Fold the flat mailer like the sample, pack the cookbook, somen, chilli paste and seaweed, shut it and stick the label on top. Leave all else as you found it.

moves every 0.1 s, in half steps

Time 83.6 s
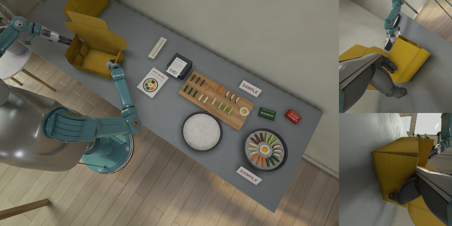C575 R411756404524565572406497534005t514533624i521554623m507552626e443725295 L337734427525593529407515532060t515491625i521416625m504416625e254701373

L579522469519498489500
L577534470521496485500m500499501
L557536483520496483500m501499500
L538536494514496482500i500496500
L528538501512496483500
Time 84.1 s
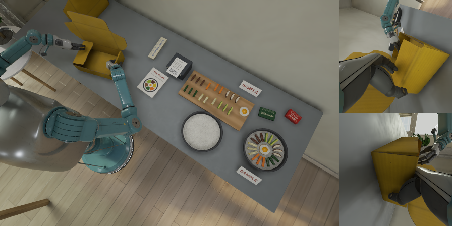C575 R411756404524565572406497534005t514533624i521553623m507552626e443725295 L353741422535583544408522532059t515491625i521418625m504415625e258709368

L525536504514496489500i500496500
L515530504520496500500
L510526503522496509500
Ri499500500 L507524502523498511500
L507528502523498511500
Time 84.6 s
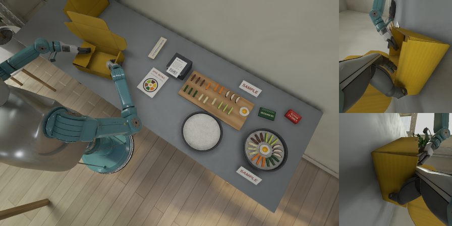C575 R411756404524565572406497534005t514533624i521554623m507552626e443725295 L357748423534574558407517533062t515491625i521414625m504415625e261714365

L503534500526496511500i501501500
L502530499522496509500
Li501502500
hold
hold
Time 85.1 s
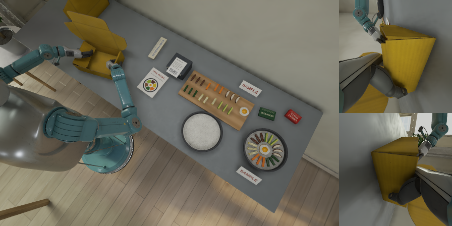C575 R411756404524565572406497534005t514533624i520554623m507552626e443725295 L358752423529567569406507533061t515491625i521415625m504415625e262718361

L500502500
hold
L498502501t500496500m500505500
L496504501500500497500
Rt499518494m498486492 L494504502t500496500m500505500
L492504503499500496500t500496500m500505500
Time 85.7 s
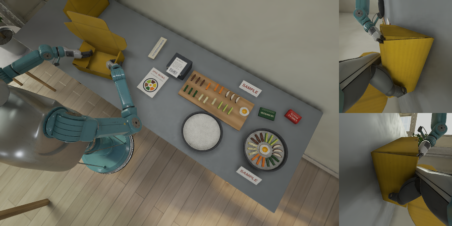C575 R411756404524565572406497534005t514533624i520554623m506552626e443725295 L357753423530566569406508533055t515487625i521415625m504420625e261717361

L494502505499500496500t500496500m500505500
L494502505499500496500t500496500m500505500
Rt501519494i500498499 L494504502499500496500t500496500m500505500
L494504502499500496500t500496500m500505500
L494504502500500497500t500496500i500501500m499500500
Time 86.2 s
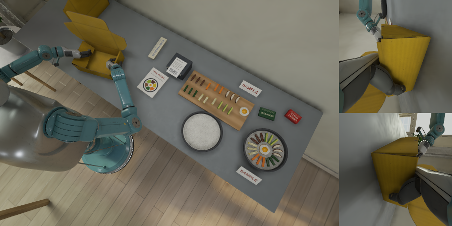C575 R410756404524565572406497534005t512533624i520553622m503552626e443725295 L356753424533566568406513533047t515482625i521415625m504425626e259716361

L494504505500500497500t500496500
L494504505499500496500t500496500
L492504503499500496500t500496500m500501500
Rm503485491 L492502503499500496500t500496500i500501501
L491502504500498497500t500496500m501501500
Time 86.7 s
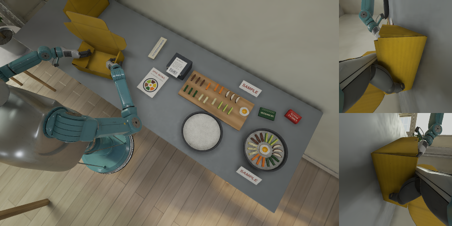C575 R410756404524565572406497534005t512533624i520553622m502552626e443725295 L354754424535565568407517533043t515476625i521413625m503423626e258715361

L492504506500498497500t500496500i500501500
L492504506499500496500t500496500i500498500
L492504506499500496500t500496500m500502499
L491504504499500496500t500496500
L491504504499500496500i500499500m500502499
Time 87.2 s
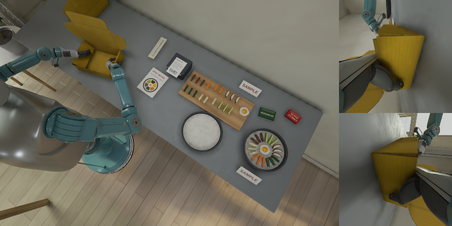C575 R410756404523565572406497533005t512533624i520553622m501552626e443725295 L353755425538564567408520532041t516470625i522410626m504419626e256714361

L491506504502500496500t500497500i500499500m500502499
L491508504502500496500t500496498i499503500m500504499
L491510502t501482493i499514500m500510498
L491512502t503470486i499524498m500515496
L494514502504502502500t504468485i499526498m500517496
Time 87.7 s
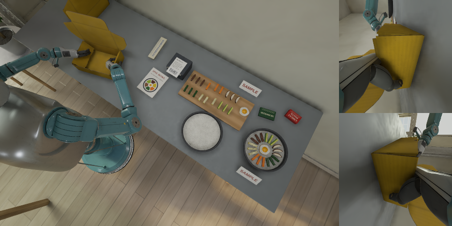C575 R410756404524566572406497534005t512533624i520553622m501552626e443725296 L353755425538564567408523531032t515465623i521415626m504420625e256714361

L494516499505502504500t504469484
L496518498505504504500t504468484i500519496m500513497
L498522494501504502500t503468484i500518496m500512497
L498524494501504502500m500512497
L500526493502502503500t503468483
